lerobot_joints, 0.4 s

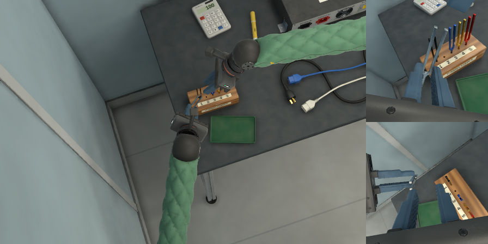R joints -27 128 27 105 -51 40 4, 811 -376 234, 47 37 -80, 40 -90 -18, 28. L joints 77 9 -65 89 68 -58 162, 837 -303 164, 33 -75 -58, -92 -12 -36, 14. Torso joints 515. Camera 475 179 1757, 22 -26 -94, -89 -45 -8
{"right_j1.pos": -27.2, "right_j2.pos": 127.9, "right_j3.pos": 26.8, "right_j4.pos": 105.1, "right_j5.pos": -51.1, "right_j6.pos": 40.4, "right_j7.pos": 3.9, "right_grip.pos": 25, "left_j1.pos": 77.2, "left_j2.pos": 9.0, "left_j3.pos": -64.6, "left_j4.pos": 89.2, "left_j5.pos": 67.8, "left_j6.pos": -58.2, "left_j7.pos": 162.2, "left_grip.pos": 13, "t1.pos": 514.6}

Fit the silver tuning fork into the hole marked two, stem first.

{"right_j1.pos": -23.9, "right_j2.pos": 130.7, "right_j3.pos": 22.0, "right_j4.pos": 109.6, "right_j5.pos": -52.9, "right_j6.pos": 27.2, "right_j7.pos": 19.1, "right_grip.pos": 25, "left_j1.pos": 77.1, "left_j2.pos": 9.0, "left_j3.pos": -64.6, "left_j4.pos": 89.2, "left_j5.pos": 67.8, "left_j6.pos": -58.2, "left_j7.pos": 162.1, "left_grip.pos": 0, "t1.pos": 514.6}
